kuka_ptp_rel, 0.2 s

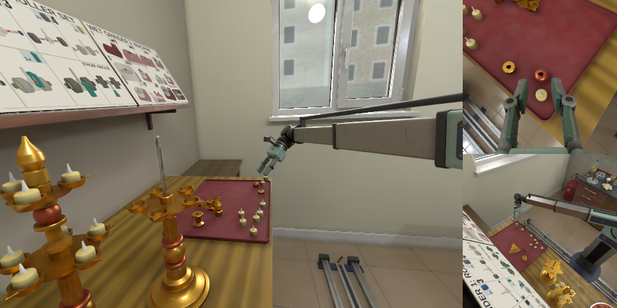R joints 70 82 266 264 45 -100 70, 512 -812 75, 57 49 -67, 65 -76 0, 34. Torso joints 694. Camera 474 121 403, 19 -95 -25, -98 -18 -6

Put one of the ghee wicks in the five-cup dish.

PTP_REL {A1 0.01, A2 -0.11, A3 0.7, A4 0.7, A5 -0.01, A6 0.07, A7 -0.08}
